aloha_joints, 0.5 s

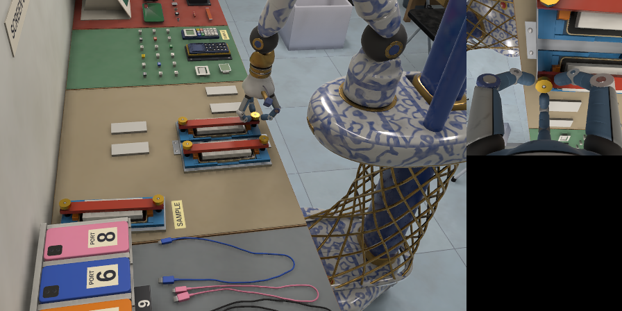R joints -4 28 -18 138 30 17 -13, 358 -63 49, 0 0 -100, 89 -45 0, 34, tips 0 -25 133, 22 13 132, -22 13 133. Torso joints 580. Base. Camera 687 1029 892, -18 -73 -66, -98 19 7
[-0.076, 0.495, -0.310, 2.407, 0.520, 0.297, -0.230, 0.24, 0.000, -0.025, 0.133, 0.022, 0.013, 0.132, -0.022, 0.013, 0.133, 0.580, 0.000, 0.000, 0.000]

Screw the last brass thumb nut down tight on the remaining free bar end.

[0.143, 0.477, -0.066, 2.409, 0.118, 0.256, -1.031, 0.24, 0.000, -0.025, 0.133, 0.022, 0.013, 0.132, -0.022, 0.013, 0.133, 0.581, 0.000, 0.000, 0.000]
